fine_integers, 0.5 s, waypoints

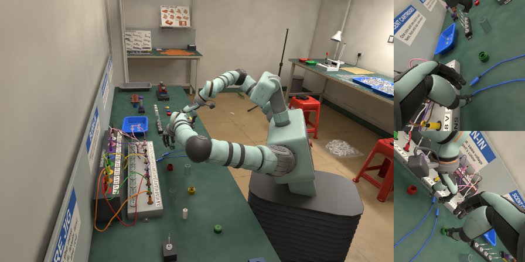R 581 -17 184, 6 -2 -100, 89 46 5, 29, tips 11 18 104, 20 60 105, 5 60 106. L 643 70 85, -2 -3 -100, -84 54 0, 21, tips 13 -23 104, 20 -56 106, 5 -56 105. Base. Camera 206 1131 747, 24 -86 -45, -95 -30 5
58137,-1737,18386,16048,26250,233,2889,1134,1847,10450,2024,5962,10529,549,6030,10589,64329,7045,8505,14917,-27293,230,2092,1256,-2257,10434,1968,-5611,10573,532,-5606,10531,0,0,0

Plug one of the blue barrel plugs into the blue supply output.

62765,-743,18114,24205,24424,1701,3016,1133,1763,10450,2047,6021,10553,554,6073,10587,66471,8203,8528,14491,-27693,161,2010,1271,-2251,10432,1966,-5690,10574,529,-5608,10528,-1,-11,-2
